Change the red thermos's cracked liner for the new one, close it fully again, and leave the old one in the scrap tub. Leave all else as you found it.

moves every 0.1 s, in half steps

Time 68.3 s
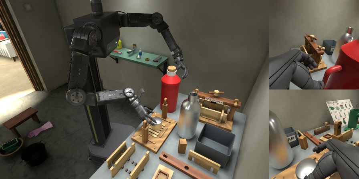C534 R521665419574567505507500400078t513493604i519582607m506586605r492534555l482533550e418620414 L574645500456567440419500559038t512486605i518435605m504435605r490435602l477433592e537564575

R576394504500474500500
R573384503500470500500e552466445
R561376504500466500500e548454435
R549374508500462500500e541444433
R541380518499460498500e538444439
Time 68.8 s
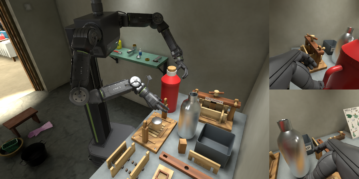C534 R535642420571567520527500404078t513493604i519582607m506586605r492534555l482533550e428614403 L575645500456567440419500559038t512486605i518435605m504435605r490435602l477433592e537564575

R532394536501456497500
R526408555502454499500
R521420566500452500500
R520424571500450500500 L498498501
R518426572500450500500
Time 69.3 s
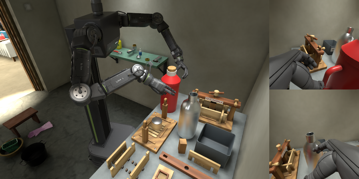C534 R541623430562567541556500417078t513493604i519582607m506586605r492534555l482533550e435605395 L575645500456567440419500559038t512486605i518435605m504435605r490435602l477433592e537564575

R518426572502450499500
R518426572502450499500
R520426574502450499500
R521426576500450500500e564466487
R521430576500452500500
